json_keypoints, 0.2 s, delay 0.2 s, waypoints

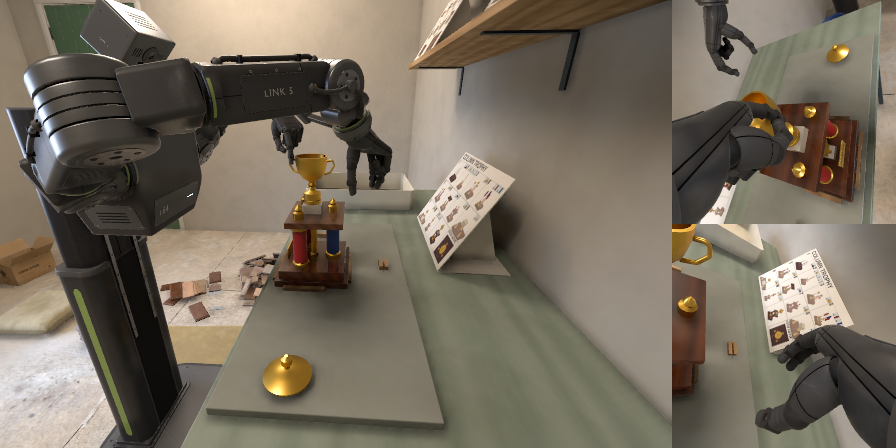R 585 -130 287, 0 1 -100, 64 77 1, 53, tips 13 6 105, 20 72 106, 6 72 105, -8 34 55, -18 33 50. L 384 66 311, -10 10 -99, -70 70 14, 0, tips 28 -65 79, 25 -92 102, 5 -34 54, -8 -32 50, -18 -31 46. Base. Camera 567 -709 440, -6 93 -37, 100 6 0
{"right": {"points": [584.7, -130.3, 406.8, 561.3, -157.8, 286.6, 608.4, -101.5, 287.0], "thumb": [12.6, 6.1, 104.7], "index": [19.6, 72.3, 105.6], "middle": [5.6, 71.8, 105.5], "ring": [-8.3, 33.8, 55.5], "little": [-18.0, 33.1, 49.6]}, "left": {"points": [396.2, 54.3, 430.2, 377.3, 72.9, 312.7, 391.4, 58.9, 309.9], "thumb": [27.8, -65.4, 79.4], "index": [24.7, -92.3, 101.6], "middle": [4.6, -34.0, 53.9], "ring": [-8.4, -31.7, 49.6], "little": [-18.3, -31.2, 46.2]}, "base": [0.0, 0.0, 0.000]}

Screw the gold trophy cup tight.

{"right": {"points": [584.8, -130.2, 406.5, 561.3, -158.3, 286.3, 609.2, -101.5, 286.6], "thumb": [12.7, 6.8, 104.7], "index": [19.6, 72.1, 105.6], "middle": [5.6, 71.7, 105.4], "ring": [-8.3, 33.9, 54.5], "little": [-17.4, 33.2, 48.9]}, "left": {"points": [401.0, 54.1, 465.1, 382.3, 73.0, 347.6, 396.4, 59.1, 344.9], "thumb": [27.2, -66.0, 79.6], "index": [24.1, -91.0, 102.2], "middle": [4.5, -34.2, 54.1], "ring": [-8.4, -31.9, 49.7], "little": [-18.0, -31.0, 46.2]}, "base": [0.6, -0.7, -0.001]}
